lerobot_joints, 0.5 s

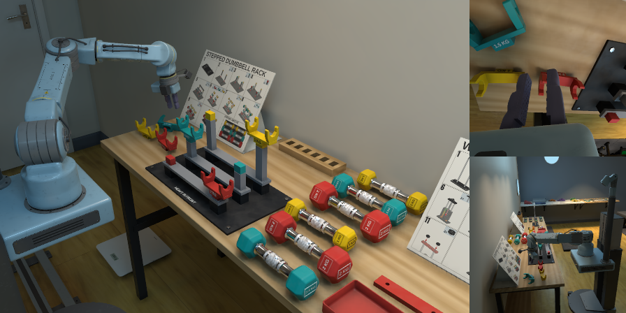R joints -65 71 -84 96 46 88 102, 585 199 132, 14 -7 -99, 39 -91 12, 22. Torso joints 510. Base. Camera -183 -1172 745, 53 70 -47, 79 -61 -2
{"j1.pos": -65.3, "j2.pos": 71.0, "j3.pos": -84.4, "j4.pos": 95.7, "j5.pos": 46.3, "j6.pos": 87.6, "j7.pos": 102.3, "grip.pos": 30, "t1.pos": 510.0, "forward.pos": 0.0, "left.pos": 0.0, "turn_left.pos": 0.0}

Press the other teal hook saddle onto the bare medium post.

{"j1.pos": -58.4, "j2.pos": 75.9, "j3.pos": -73.4, "j4.pos": 66.9, "j5.pos": 31.1, "j6.pos": 106.7, "j7.pos": 113.3, "grip.pos": 30, "t1.pos": 510.3, "forward.pos": 0.0, "left.pos": -0.2, "turn_left.pos": 0.0}
